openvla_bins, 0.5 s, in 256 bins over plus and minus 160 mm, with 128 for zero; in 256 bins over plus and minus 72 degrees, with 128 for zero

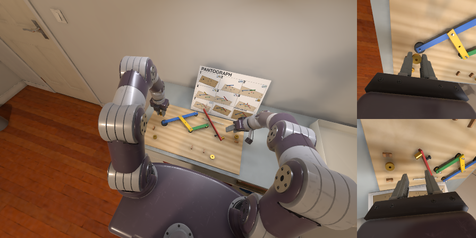R 310 63 850, -34 28 90, -94 -10 -32, 43. L -105 -36 888, 0 54 84, 94 29 -19, 23. Base. Head 19 57. Camera 845, 0 -54 -84

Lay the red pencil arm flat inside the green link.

120 135 129 141 101 65 125 128 128 128 128 128 128 1 128 128 128 128 128
